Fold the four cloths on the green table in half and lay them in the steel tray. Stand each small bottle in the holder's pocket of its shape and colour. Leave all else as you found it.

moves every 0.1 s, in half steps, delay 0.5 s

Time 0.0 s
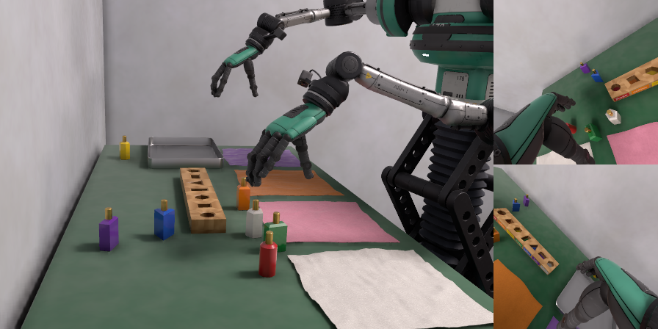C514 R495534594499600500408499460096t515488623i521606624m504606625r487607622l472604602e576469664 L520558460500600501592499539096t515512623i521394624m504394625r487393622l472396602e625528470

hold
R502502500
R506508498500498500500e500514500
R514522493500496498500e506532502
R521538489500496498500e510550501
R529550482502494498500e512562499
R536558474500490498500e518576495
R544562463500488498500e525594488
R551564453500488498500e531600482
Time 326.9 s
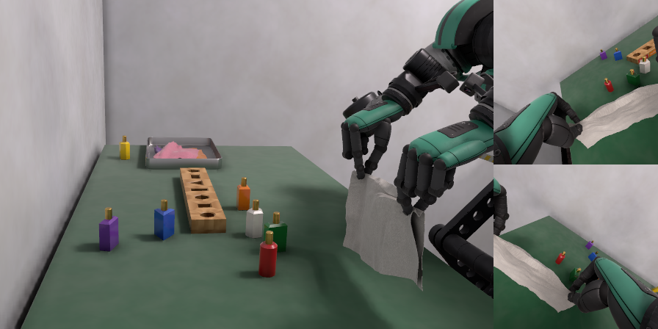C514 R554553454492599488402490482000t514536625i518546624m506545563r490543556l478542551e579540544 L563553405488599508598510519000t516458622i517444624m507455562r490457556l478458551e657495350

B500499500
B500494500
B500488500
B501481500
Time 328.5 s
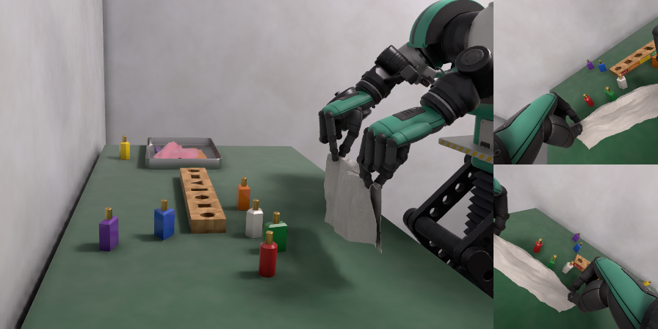C514 R547552484492599488402490482000t514536625i518546624m506545563r490543556l478542551e572540574 L556552435488599508598510518000t516458622i517444624m507455562r490457556l478458551e649495380

B502433498
B503432499
B503433499
B502434499
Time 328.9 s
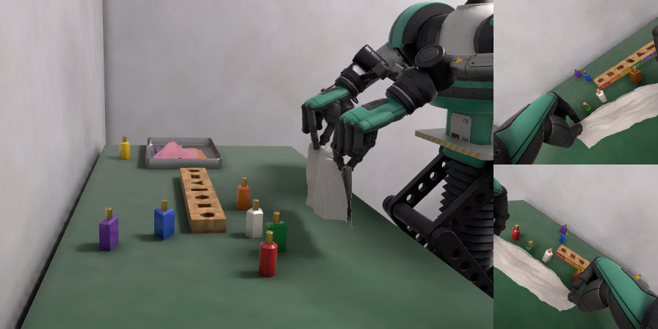C514 R541552511492599488402489482000t514536625i518546624m506545563r490543556l478542551e566540600 L550552461488599508598510518000t516458622i517444624m507455562r490457556l478458551e643495406

B502436499
B502439499
B502442499
B502446499
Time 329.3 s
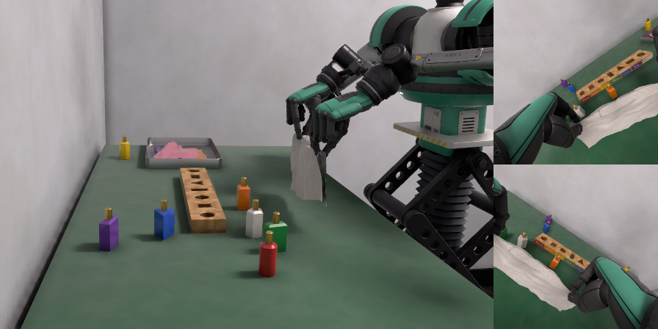C514 R534552539491599488402489483000t514536625i518546624m506545563r490543556l478542551e560540629 L543552490488599508598510518000t516458622i517444624m507455562r490457556l478458551e636495434

B502450499
B502454499
B501458499
B501464499
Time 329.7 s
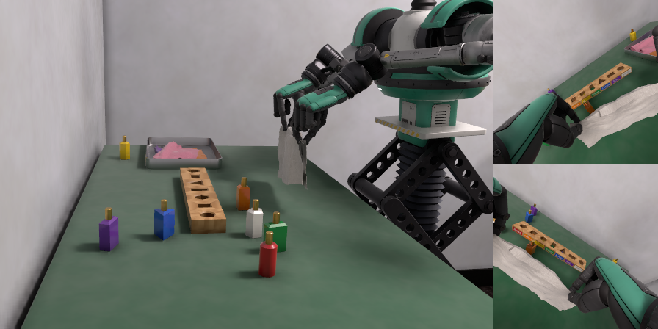C514 R528552567491599488402489483000t514536625i518546624m506545563r490543556l478542551e554540656 L537552518488599508598510517000t516458622i517444624m507455562r490457556l478458551e630495461

B501470499
B501476500
B501482500
B501488500
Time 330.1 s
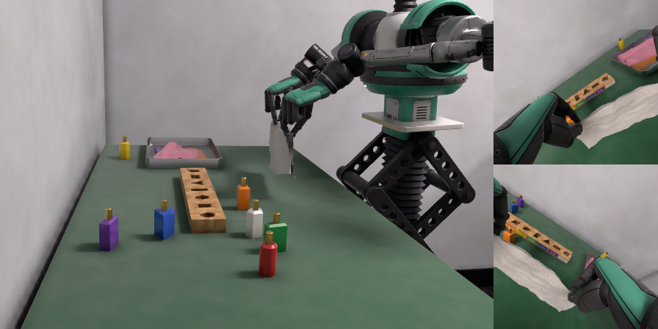C514 R523552589491599488402490483000t514536625i518546624m506545563r490543556l478542551e550540678 L532552540488599508598510517000t516458622i517444624m507455562r490457556l478458551e625495483

hold
hold
hold
hold
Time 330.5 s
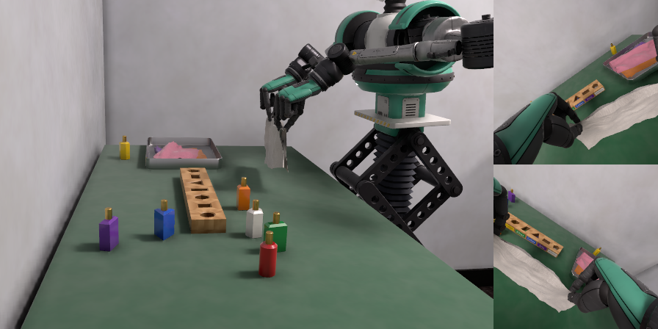C514 R521552603491599488402489484000t514536625i518546624m506545563r490543556l478542551e547540691 L529552553488599508598510517000t516458622i517444624m507455562r490457556l478458551e622495496

hold
hold
hold
hold
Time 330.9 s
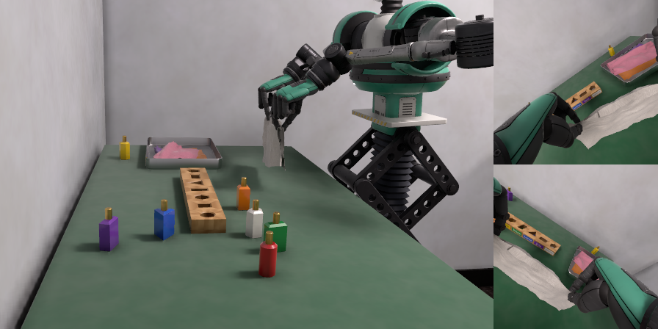C514 R520552605491599488402490484000t514536625i518546624m506545563r490543556l478542551e546540694 L528552556488599508598510517000t516458622i517444624m507455562r490457556l478458551e621495499

hold
R501500502 L501500502
R497500511 L497500511
R494500521 L494500523
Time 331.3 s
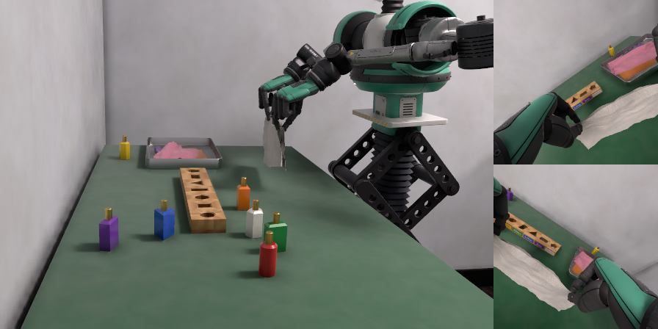C514 R520552605491599488402490484000t514536625i518546624m506545563r490543556l478542551e546540694 L528552556488599508598510517000t516458622i517444624m507455562r490457556l478458551e621495499

R490500535 L492498534501500502500
R486500544499500502500i507466477 L488498543
R487500548499498502500 L488500550499498502500
R487500548 L488500550
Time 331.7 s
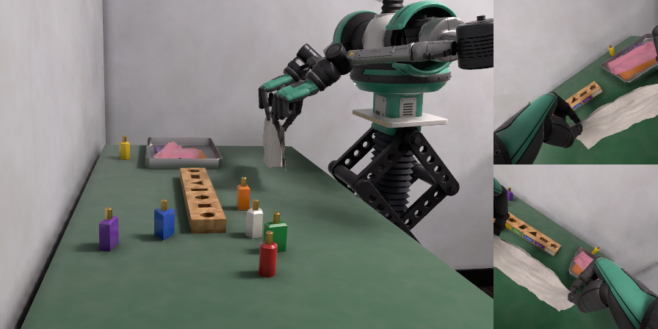C514 R520552605491599488402489484000t514536625i518546624m506545563r490543556l478542551e546540694 L528552556488599508598510517000t516458622i517444624m507455562r490457556l478458551e621495499

R486500548t507542478i508466476 L488500550
R486500548501500502500 L487500548501500502500
R486500548e518478557 L488500550
R487500548499498502500 L488500550501498502500
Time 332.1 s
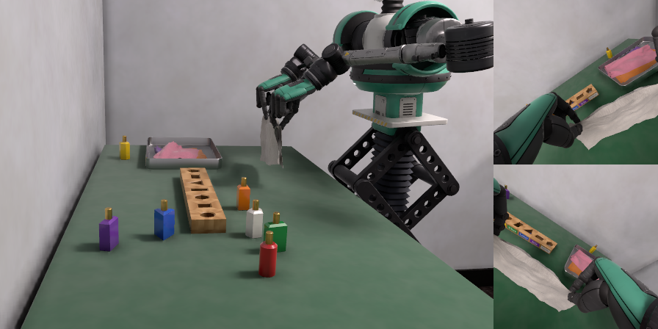C514 R518552612491599488402489484000t514536625i518546624m506545563r490543556l478542551e548539702 L526552562488599509598511517000t516458622i517444624m507455562r490457556l478458551e614497499

R487502546 L487502548
R485502546 L487502548499500502500e444510523
R483504547501500502500 L485502546
R483504547 L483502547501500502500
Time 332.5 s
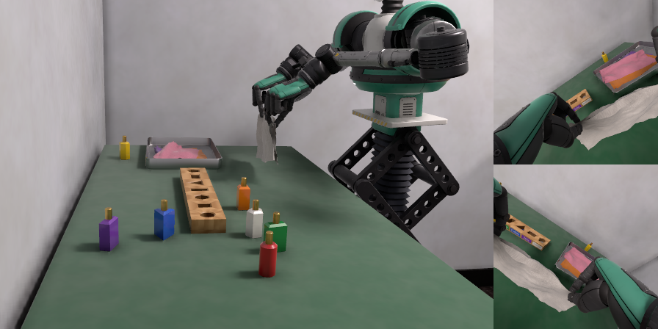C514 R515552622490599488402488483000t514535625i518546624m506545563r490543556l478542551e552537713 L524552573486599508598512518000t516458622i517444624m507455562r490457556l478458551e601501502

R482504545499500502500 L483504547501500502500
R482504545 L482504545499500504500
R481504546 L481506546
R480506544499500502500 L481506546501500502500
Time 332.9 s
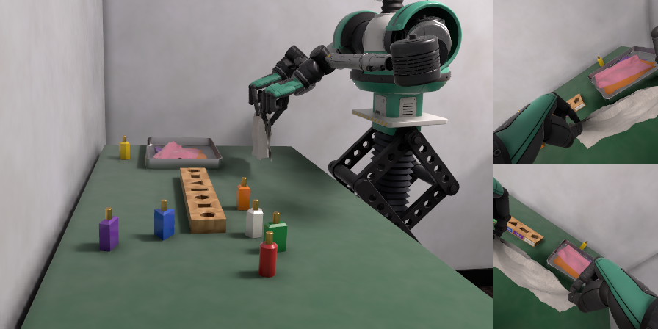C514 R512553632489599487403487482000t514536625i517546624m506545563r490543556l478542551e557532725 L521553583485599507597513518000t516458622i517444624m507455562r490457556l478458551e589505507

R481506546 L481506546
R481506546 L482504545501500502500e460506540
R481506546501502502500 L482504545
R481504546 L481504546499500502500
